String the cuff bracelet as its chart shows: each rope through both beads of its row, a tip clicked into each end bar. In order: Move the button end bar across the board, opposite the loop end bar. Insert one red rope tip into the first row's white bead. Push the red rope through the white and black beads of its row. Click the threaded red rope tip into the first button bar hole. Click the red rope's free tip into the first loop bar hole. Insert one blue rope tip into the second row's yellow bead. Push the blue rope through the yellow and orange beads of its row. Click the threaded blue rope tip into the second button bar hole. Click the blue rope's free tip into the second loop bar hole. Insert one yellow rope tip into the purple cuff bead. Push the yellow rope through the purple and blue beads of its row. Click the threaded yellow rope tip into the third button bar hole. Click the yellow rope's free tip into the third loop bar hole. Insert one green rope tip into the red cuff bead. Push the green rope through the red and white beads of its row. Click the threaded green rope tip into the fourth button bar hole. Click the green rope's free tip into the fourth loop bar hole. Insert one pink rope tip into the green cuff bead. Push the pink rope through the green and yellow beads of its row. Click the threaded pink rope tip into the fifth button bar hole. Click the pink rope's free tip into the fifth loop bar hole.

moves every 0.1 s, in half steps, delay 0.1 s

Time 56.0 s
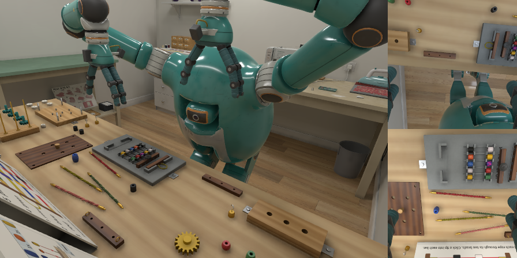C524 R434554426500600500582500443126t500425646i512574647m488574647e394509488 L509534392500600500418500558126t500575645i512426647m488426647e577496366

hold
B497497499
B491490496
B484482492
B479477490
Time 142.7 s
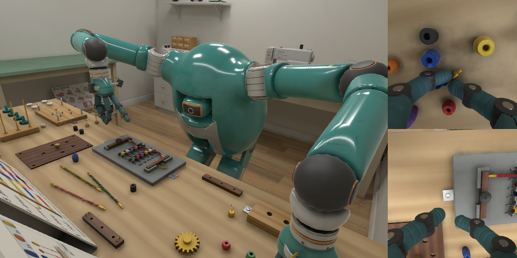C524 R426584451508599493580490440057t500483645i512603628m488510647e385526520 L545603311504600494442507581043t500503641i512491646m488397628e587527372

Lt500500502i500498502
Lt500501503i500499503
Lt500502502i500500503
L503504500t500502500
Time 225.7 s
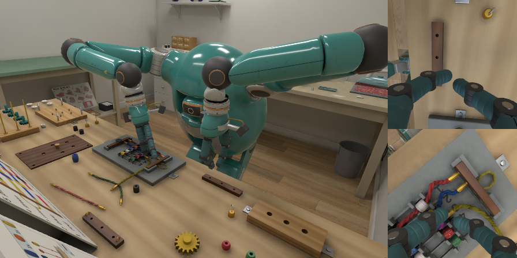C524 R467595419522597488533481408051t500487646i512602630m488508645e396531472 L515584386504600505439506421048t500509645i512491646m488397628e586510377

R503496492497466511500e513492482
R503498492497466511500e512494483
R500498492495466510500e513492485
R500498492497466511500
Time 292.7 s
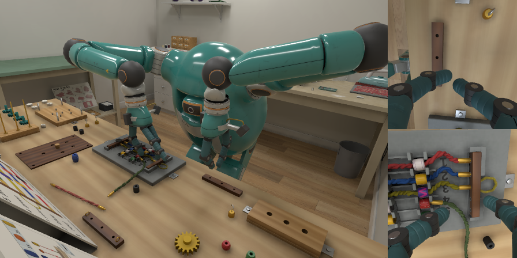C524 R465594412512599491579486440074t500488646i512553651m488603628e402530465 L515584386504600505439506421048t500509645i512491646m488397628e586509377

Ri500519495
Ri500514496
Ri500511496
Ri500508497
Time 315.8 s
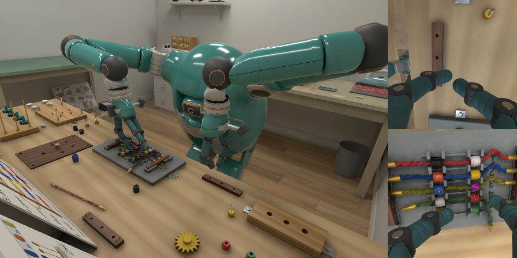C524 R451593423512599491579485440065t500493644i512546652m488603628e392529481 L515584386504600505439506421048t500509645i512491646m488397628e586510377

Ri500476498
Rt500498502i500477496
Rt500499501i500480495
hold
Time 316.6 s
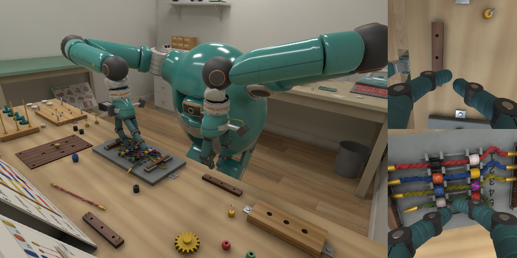C524 R450593424509599490566486426048t500491645i512508647m488603628e391529483 L515584386504600505439506421048t500509645i512491646m488397628e586510377

R488500519503588500500e500482511
R490500518503588503500e500484506
R488500519504590502500e501486504
R488500517503590500500e503484503
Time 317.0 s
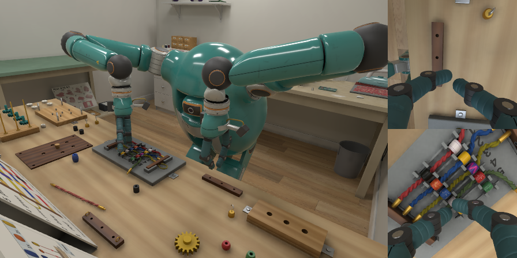C524 R447593428501599489506489401047t500491645i512508646m488603628e391525485 L515584386504600505439506421048t500509645i512491646m488397628e586509377

R490500518501590501500
R490498518500590500500
R490500518500590500500
R487500518500588500500
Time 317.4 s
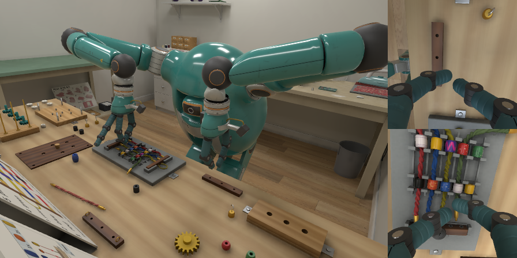C524 R444593432494599491442490419047t500491645i512508646m488603628e391523485 L515584386504600505439506421048t500509645i512491646m488397628e586509377

R488500517500588500500e504486502
R488500517500590500500
R488500517500582500500
R491500511500552500500
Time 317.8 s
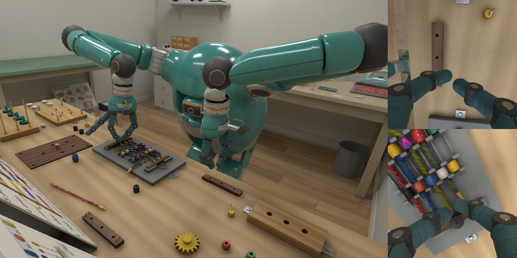C524 R442593436490599497405490472047t500491645i512508646m488603628e392521486 L515584386504600505439506421048t500509645i512491646m488397628e586510377

hold
hold
hold
R499520482500486500500
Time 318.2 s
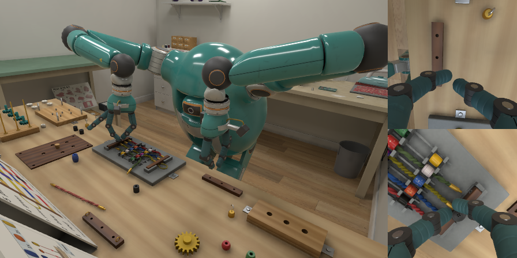C524 R441593437490599498401490486047t500491645i512508646m488603628e392521487 L515584386504600505439506421048t500509645i512491646m488397628e586510377

R500536467501474501500
R498534474501480501500
R499522487500490500500
R500516497
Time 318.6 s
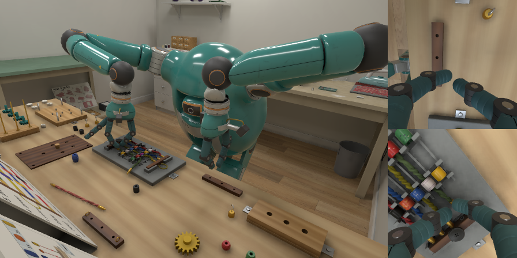C524 R441599432490599498404489474047t500491645i512508646m488603628e392525482 L515584386504600505439506421048t500509645i512491646m488397628e586509377

R500512500
R500508500
Rt500501499
Rt500501498
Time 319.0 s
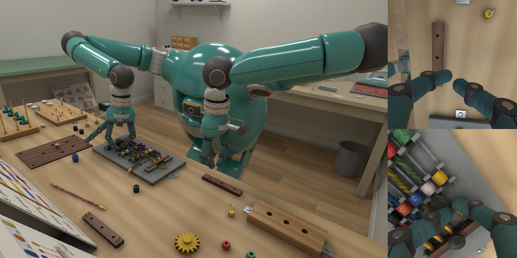C524 R441600432490599498404490473046t500493644i512508646m488603628e392526482 L515584386504600505439506421048t500509645i512491646m488397628e586509377

R497506500t500502498
Rt500502498
Rt500503498i500501501
R499504501500500500500t500503499i500502502
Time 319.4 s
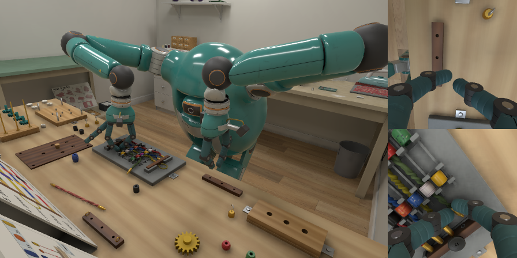C524 R441600431490599497404489473044t500494642i512507646m488603628e392526482 L515584386504600505439506421048t500509645i512491646m488397628e586510377

Rt500509496i500495498
Rt500512494i500492495
Rt500515492i500489493
Rt500516490i500487492
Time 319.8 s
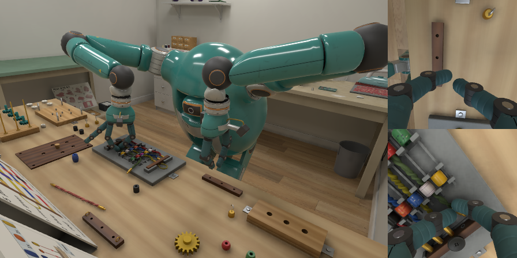C524 R441601432490599497404489473040t500498641i512507645m488603628e392526482 L515584386504600505439506421048t500509645i512491646m488397628e586510377

Rt500515489i500483490
Rt500513490i500480489
hold
hold
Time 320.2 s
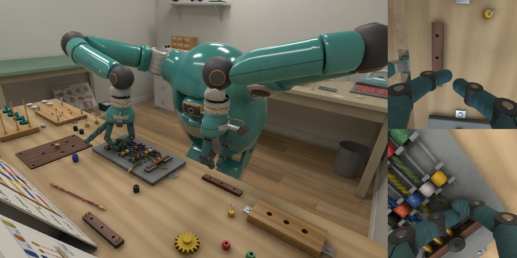C524 R441601432490599497404489473038t500500640i512507644m488603628e392526482 L515584386504600505439506421048t500509645i512491646m488397628e586509377

hold
hold
Rt500516488i500484491
Ri500483490
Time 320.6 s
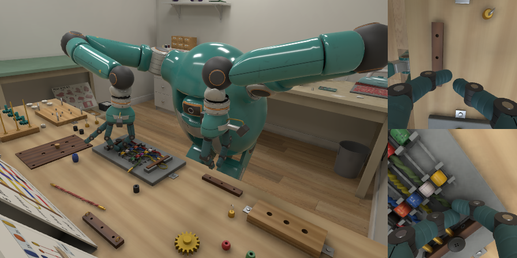C524 R441601432490599497404489473038t500500640i512508644m488603628e392526482 L515584386504600505439506421048t500509645i512491646m488397628e586509377

hold
R500500500
hold
hold
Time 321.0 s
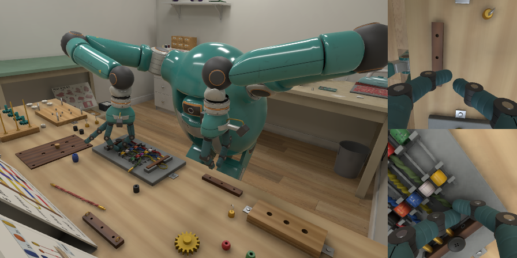C524 R441601432490599497404490473038t500501640i512508644m488603628e392527482 L515584386504600505439506421048t500509645i512491646m488397628e586510377

hold
hold
hold
R504498502500512500500
R507498504500524500500
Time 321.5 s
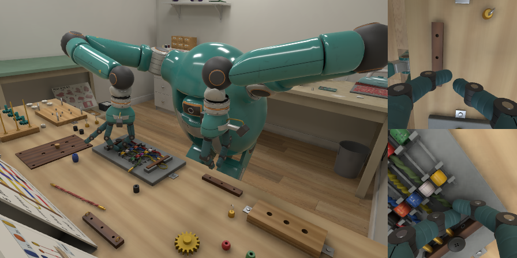C524 R441601432490599498404490474038t500501640i512508644m488603628e392526482 L515584386504600505439506421048t500509645i512491646m488397628e586509377

R507496504500528500500e506488495
R507496504500526500500e504488496
R506498503500516500500
R503498500500506500500
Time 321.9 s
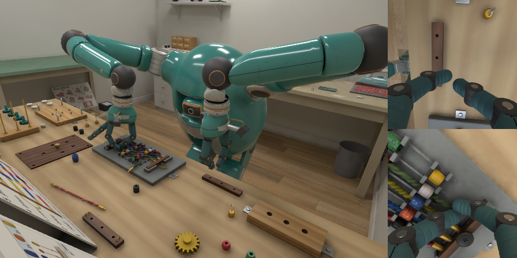C524 R442600433489599499401489493038t500501640i512508644m488603628e393525481 L515584386504600505439506421048t500509645i512491646m488397628e586510377

hold
R500500500
hold
hold
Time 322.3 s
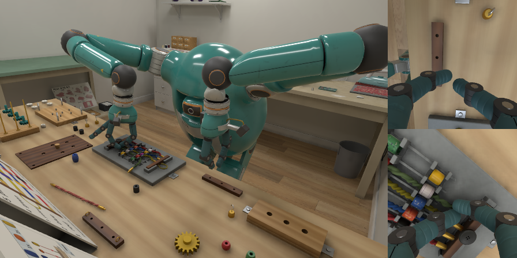C524 R442600433489599500401489494038t500501640i512508644m488603628e393525481 L515584386504600505439506421048t500509645i512491646m488397628e586510377

R500502497500496500500
R500504494500492500500
R499504493500490500500
R497504494499490501500
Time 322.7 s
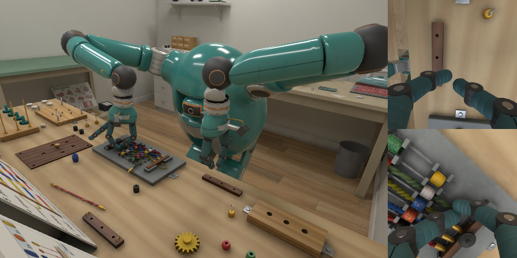C524 R442601432489599499401489489038t500501640i512508644m488603628e393525480 L515584386504600505439506421048t500509645i512491646m488397628e586510377

R499502496499494501500
hold
hold
hold
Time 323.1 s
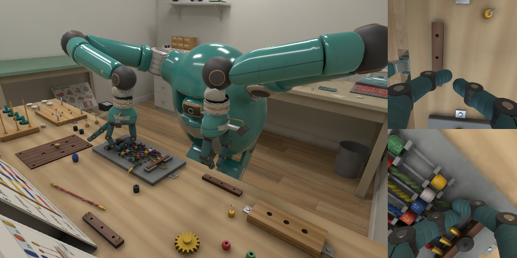C524 R442601431489599498402489486038t500501640i512508644m488603628e393526480 L515584386504600505439506421048t500509645i512491646m488397628e586510377

Rt500482508i500503500
Rt500472510i500504500
Rt500467511i500506501
Rt500469507i500504501
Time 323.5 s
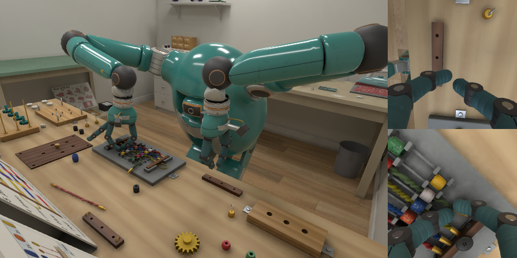C524 R442600431489599498402488487052t500488645i512511644m488603628e393525480 L515584386504600505439506421048t500509645i512491646m488397628e586510377

Rt500477504i500500501
R503512503501498499500t500486501i500498500
Rt500497500i500497500
Rt500505500
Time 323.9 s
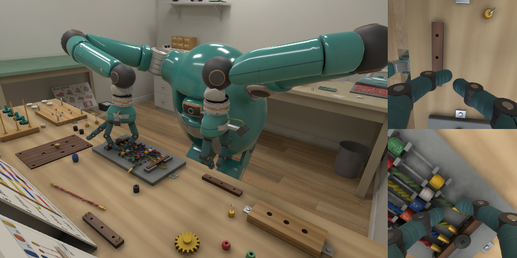C524 R442600431489599498402489486058t500482645i512511644m488603628e393525481 L515584386504600505439506421048t500509645i512491646m488397628e586510377

Rt500507502
hold
hold
hold
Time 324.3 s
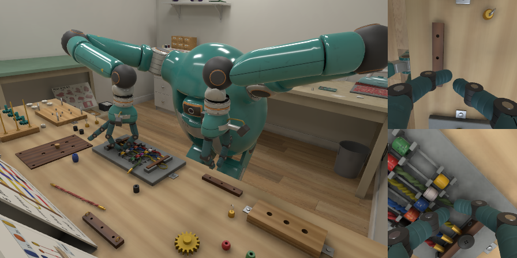C524 R443600431490599498402490486050t500489646i512510644m488603628e393525480 L515584386504600505439506421048t500509645i512491646m488397628e586510377

hold
R494500500
R494490500
R499482499
R501478499i500500501
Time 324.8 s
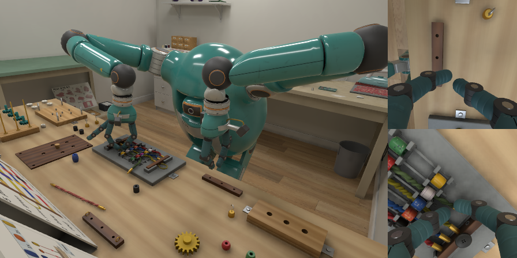C524 R442598431489599498402489486051t500489647i512510644m488603628e393524481 L515584386504600505439506421048t500509645i512491646m488397628e586510377

R500486500i500500502
hold
hold
hold
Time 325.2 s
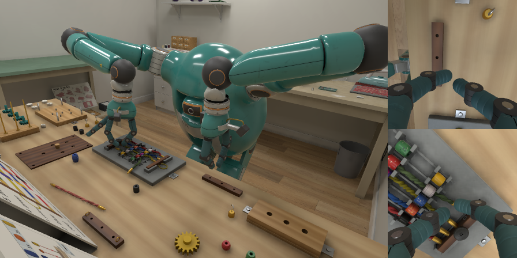C524 R442596431489599498402489486051t500489647i512510646m488603628e393523481 L515584386504600505439506421048t500509645i512491646m488397628e586510377

Rt500493499i500508501
hold
Rt500494499
Ri500503500
hold
Rt500499500
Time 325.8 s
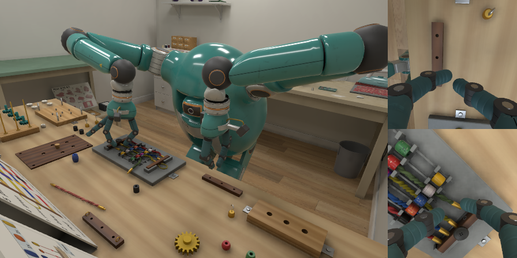C524 R442596431489599498402489486063t500481646i512518647m488603628e393523481 L515584386504600505439506421048t500509645i512491646m488397628e586510377

hold
hold
hold
Rt500510500i500490500
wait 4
